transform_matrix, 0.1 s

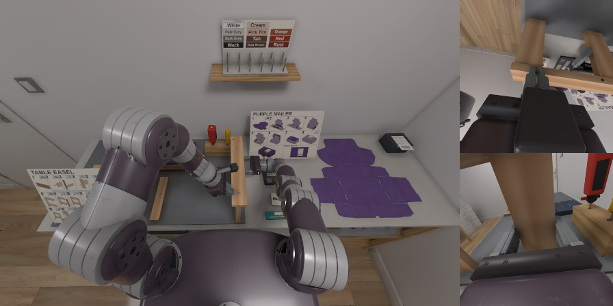R 531 -53 122, 1 100 -1, 100 -1 1, 70. L 319 -9 259, -1 -47 -88, 100 -3 0, 7. Base. Head -1 53. Camera 18 -2 919, 60 -1 -80, -2 -100 0
right matrix: -0.010 1.000 0.009 0.531 0.008 -0.009 1.000 -0.053 1.000 0.010 -0.008 0.122; gripper: 0.070
left matrix: 0.025 1.000 -0.009 0.319 0.883 -0.027 -0.468 -0.009 -0.468 0.004 -0.884 0.259; gripper: 0.007
base: 0.000 0.000 0.000
head: -0.022 0.925

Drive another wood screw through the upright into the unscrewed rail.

right matrix: -0.003 1.000 0.009 0.531 0.006 -0.009 1.000 -0.053 1.000 0.003 -0.006 0.123; gripper: 0.059
left matrix: 0.027 1.000 -0.008 0.319 0.884 -0.028 -0.467 -0.009 -0.467 0.005 -0.884 0.258; gripper: 0.006
